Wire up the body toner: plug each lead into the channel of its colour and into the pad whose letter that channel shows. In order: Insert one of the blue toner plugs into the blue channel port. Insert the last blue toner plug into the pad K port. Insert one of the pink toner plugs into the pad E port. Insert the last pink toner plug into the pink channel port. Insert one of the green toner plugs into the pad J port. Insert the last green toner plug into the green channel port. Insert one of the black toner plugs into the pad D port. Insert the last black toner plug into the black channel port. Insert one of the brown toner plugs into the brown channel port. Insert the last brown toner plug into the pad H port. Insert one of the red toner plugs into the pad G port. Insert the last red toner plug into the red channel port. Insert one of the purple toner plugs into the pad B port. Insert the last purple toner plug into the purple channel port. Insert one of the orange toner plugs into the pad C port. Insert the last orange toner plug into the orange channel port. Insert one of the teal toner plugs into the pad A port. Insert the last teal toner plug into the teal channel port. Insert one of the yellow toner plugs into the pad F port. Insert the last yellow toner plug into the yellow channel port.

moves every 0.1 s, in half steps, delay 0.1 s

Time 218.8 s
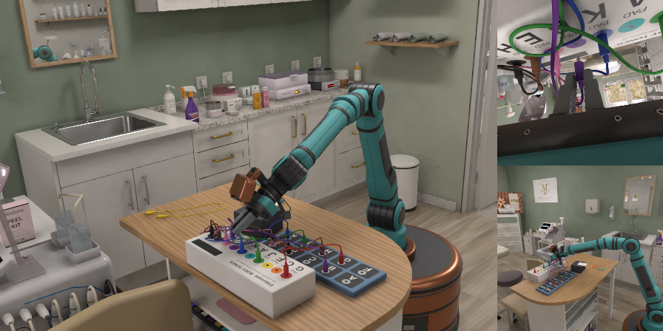C519 R480659566427556461547500412012

R501528503
R501522503
R499522502
R497526501
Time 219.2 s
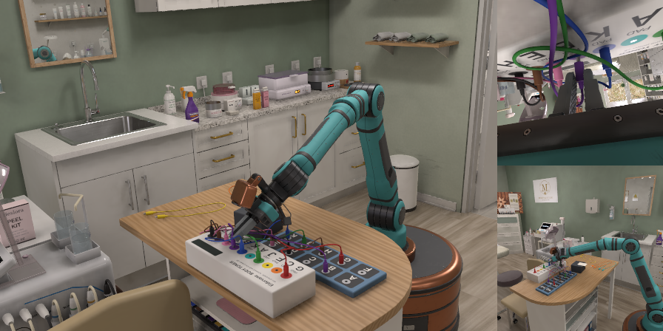C519 R481663566427555460548500412012

R497526501
hold
hold
hold
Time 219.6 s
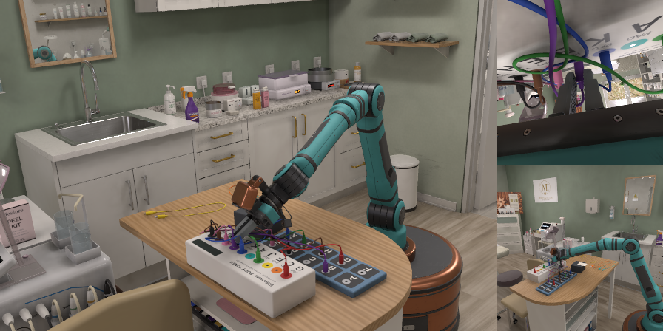C519 R481664566427554460548499412012

hold
hold
R496506503
R496500503502500496510
R496500503502500496507
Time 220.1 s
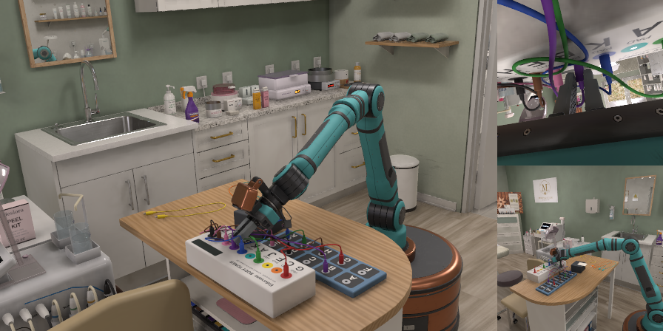C519 R481665566427555460548500412012

hold
hold
R506490506
R520472513
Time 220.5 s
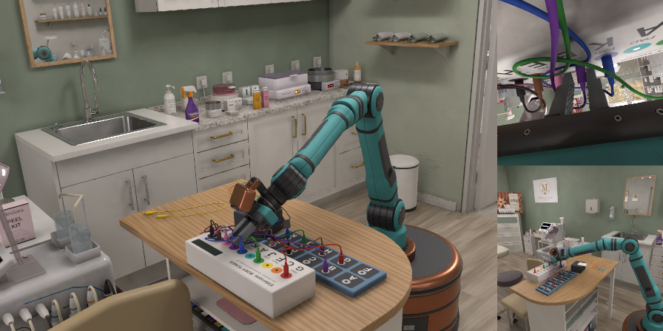C519 R480665566428556460548500412019

R536452526501504498500
R541428550506516489500
R534418575509532480509
R520440609514550464500
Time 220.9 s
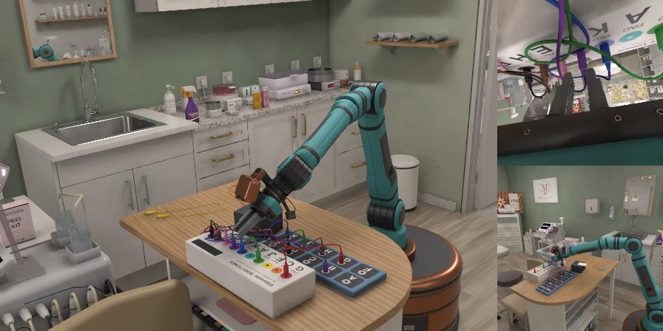C519 R485658570427558464544500410019

R510468639515562454500
R508498662512570447500
R509510669508574444500
R510516671503576443500
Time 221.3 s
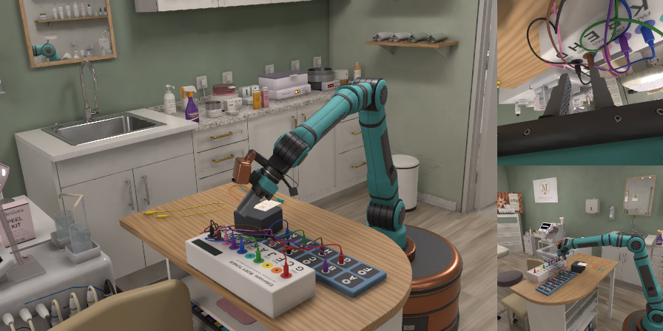C519 R487654594438578493509499400028

R511516670499576444500
R512516666493574444500
R512516664488574445500
R512516661480574447500
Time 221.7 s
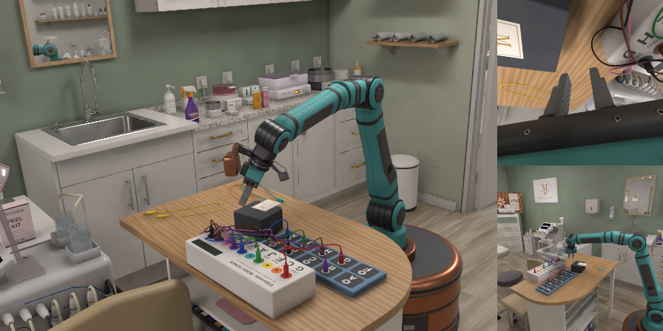C519 R488656616461592509474499403028

R512516658475576449500
R511514656470576452500
R510512653467576454500
R508514651463574458500
